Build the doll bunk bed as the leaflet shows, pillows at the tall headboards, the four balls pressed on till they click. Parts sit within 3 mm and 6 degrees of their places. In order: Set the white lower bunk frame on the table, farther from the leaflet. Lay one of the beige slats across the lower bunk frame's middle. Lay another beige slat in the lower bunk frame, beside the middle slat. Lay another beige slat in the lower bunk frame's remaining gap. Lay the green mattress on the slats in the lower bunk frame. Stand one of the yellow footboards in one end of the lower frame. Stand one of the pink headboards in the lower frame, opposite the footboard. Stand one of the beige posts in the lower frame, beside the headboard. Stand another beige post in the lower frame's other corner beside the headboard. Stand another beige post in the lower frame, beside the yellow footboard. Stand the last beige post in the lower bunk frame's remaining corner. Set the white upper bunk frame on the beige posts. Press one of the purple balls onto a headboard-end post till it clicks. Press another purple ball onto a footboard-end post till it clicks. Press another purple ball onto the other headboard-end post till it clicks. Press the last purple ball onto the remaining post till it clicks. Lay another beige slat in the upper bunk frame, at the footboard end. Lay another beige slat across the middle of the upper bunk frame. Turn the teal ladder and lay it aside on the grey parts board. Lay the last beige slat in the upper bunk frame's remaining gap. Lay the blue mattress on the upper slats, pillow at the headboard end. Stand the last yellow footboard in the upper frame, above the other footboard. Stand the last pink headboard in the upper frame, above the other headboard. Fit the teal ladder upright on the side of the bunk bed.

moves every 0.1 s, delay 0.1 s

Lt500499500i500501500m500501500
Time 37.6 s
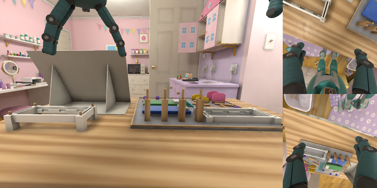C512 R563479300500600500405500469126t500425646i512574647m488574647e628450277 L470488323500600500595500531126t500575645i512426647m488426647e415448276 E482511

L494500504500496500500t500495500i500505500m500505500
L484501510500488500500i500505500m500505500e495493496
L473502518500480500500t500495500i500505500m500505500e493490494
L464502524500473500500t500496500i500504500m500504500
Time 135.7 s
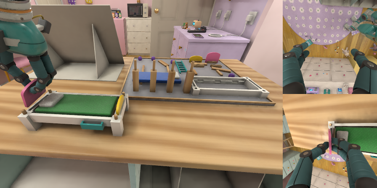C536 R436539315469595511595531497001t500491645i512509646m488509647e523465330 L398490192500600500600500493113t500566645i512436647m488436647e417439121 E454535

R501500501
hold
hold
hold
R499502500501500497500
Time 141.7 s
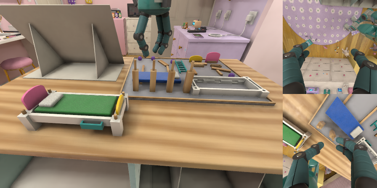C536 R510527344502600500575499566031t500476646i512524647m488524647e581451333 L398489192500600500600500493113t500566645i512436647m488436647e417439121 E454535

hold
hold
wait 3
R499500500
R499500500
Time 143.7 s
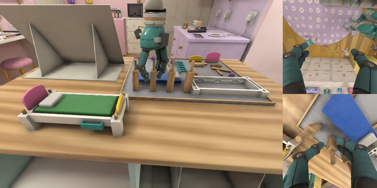C536 R511547345501600501574499567031t500476646i512524647m488524647e578459334 L398490192500600500600500493113t500566645i512436647m488436647e417439121 E454535

hold
Rt500506500i500495500m500494500
hold
Rt500506500i500495500m500494500
Rt500506500i500495500m500494500
Rt500506500i500495500m500494500
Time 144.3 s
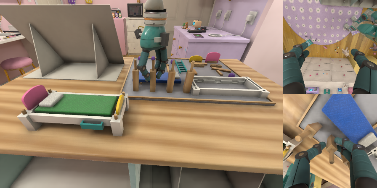C536 R511547345501600501574499567022t500481646i512520647m488519647e578459334 L398490192500600500600500493113t500566645i512436647m488436647e417439121 E454535

Rt500501500i500495500m500499500
Rt500504498i500498499m500496498
Rt500510496i500494498m500491497
Rt500514494i500493497m500489496
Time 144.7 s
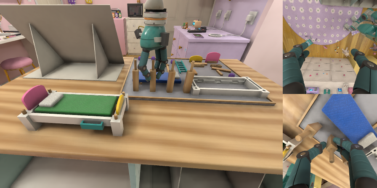C536 R511547345501600501574499567017t500483647i512516647m488517648e578459334 L398490192500600500600500493113t500566645i512436647m488436647e417439121 E454535

Rt500513495i500492497
hold
R500493500
R500480500
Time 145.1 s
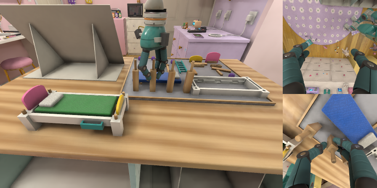C536 R511547345501600501574499567014t500485646i512516647m488516647e578459334 L398490192500600500600500493113t500566645i512436647m488436647e417439121 E454535

R500462500
R500447499
R495441498
R485444496t500513495i500491497m500488496e492482499
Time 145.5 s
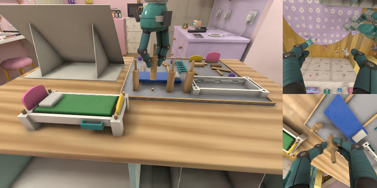C536 R510532345500600501574499567014t500485646i512516647m488516647e581453333 L398489192500600500600500493113t500566645i512436647m488436647e417439121 E454535

R483459496t500514494i500490496m500487495e488486501
R491482497t500516494i500488496m500486495
Rt500513494i500490496m500488495
R501500500t500511496i500492497m500490496
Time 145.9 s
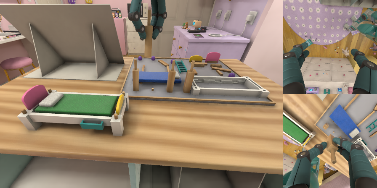C536 R505515343501600501574499567014t500485646i512516647m488516647e579447332 L398490192500600500600500493113t500566645i512436647m488436647e417438121 E454535

hold
hold
R477498495
R454495490
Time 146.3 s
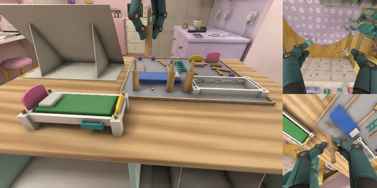C536 R505515343501600501574499567014t500485646i512516647m488516647e578447332 L398489192500600500600500493113t500566645i512436647m488436647e417438121 E454535

R441496487
R437497485
R436499484
R436499485e436503494
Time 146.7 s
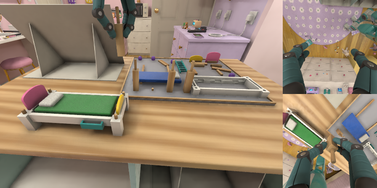C536 R482514338501600500574499567014t500485646i512516647m488516647e557450336 L398489192500600500600500493113t500566645i512436647m488436647e417438121 E454535

R436500485501501500500t500512495e436502488
R435499485t500513494i500490496m500488496e437503482
R436502485t500515494i500489496m500487496
R439506486t500515493m500487495
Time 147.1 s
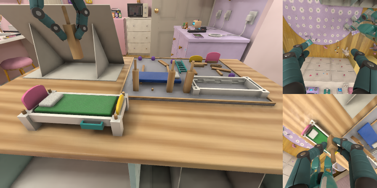C536 R454514332501600501575498566014t500485646i512516646m488516647e528452331 L398489192500600500600500493113t500566645i512436647m488436647e417439121 E454535

R452525489500501501500
R468543493
R484545498
R495532501
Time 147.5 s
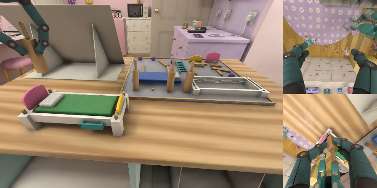C536 R434524327502600500575498566014t500485645i512516646m488516647e507459321 L398490192500600500600500493113t500566645i512436647m488436647e417439121 E454535

R500518501t500513495i500490496m500488496
Rt500510496i500492497m500490497
hold
Rt500511496
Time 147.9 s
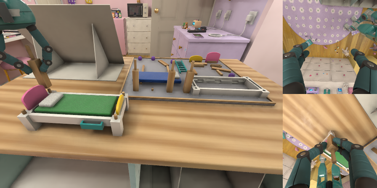C536 R432533327501600501575499566014t500485645i512516646m488516647e506464320 L398489192500600500600500493113t500566645i512436647m488436647e417439121 E454535

hold
R501503500502502500500
R501505499503504500500
R500506499501504500500
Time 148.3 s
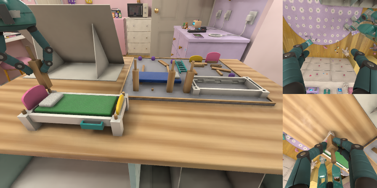C536 R433534327501600503577498564014t500485646i512516646m488516647e506464320 L398490192500600500600500493113t500566645i512436647m488436647e417439121 E454535

R500506500
R500505500
hold
hold
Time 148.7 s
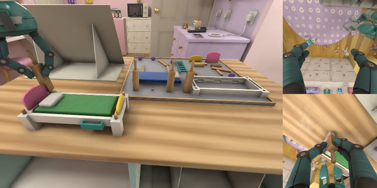C536 R433536327501600503578497562014t500485646i512516646m488516647e506465320 L398490192500600500600500493113t500566645i512436647m488436647e417439121 E454535

hold
R500502500
R500505500500500501500
R500506500
R500504500
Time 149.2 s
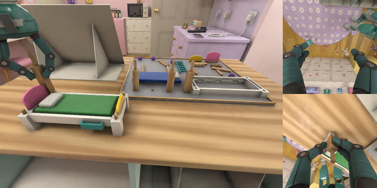C536 R433537327500600503578498562014t500485646i512516646m488516647e506466320 L398490192500600500600500493113t500566645i512436647m488436647e417439121 E454535

R500502500
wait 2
Rt500506498i500496498m500495498
Rt500499500i500500501m500499500
R500500500t500498500i500501500m500501500
Rt500497500i500503500m500503500
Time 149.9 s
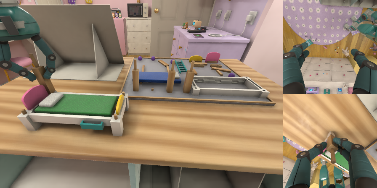C536 R433538327500600503578498562015t500484646i512516647m488517647e506466320 L398490192500600500600500493113t500566645i512436647m488436647e417439121 E454535

Rt500497500i500504500m500504500
Rt500493500i500507500m500507500
Rm500505500
Rt500496500i500502500
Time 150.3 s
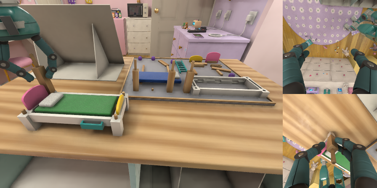C536 R433538327500600503578498562027t500478646i512522647m488522647e506466320 L398489192500600500600500493113t500566645i512436647m488436647e417439121 E454535

Rm500500499
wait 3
R500487500i500501500m500501500
R500472500
R502456500
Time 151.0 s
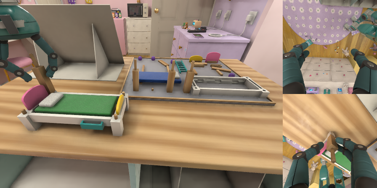C536 R433536327500600503578498562031t500475646i512523647m488523646e506465320 L398490192500600500600500493113t500566645i512436647m488436647e417439121 E454535

R509450500
R529460504
R550479508500499499500
R562493510499499499500
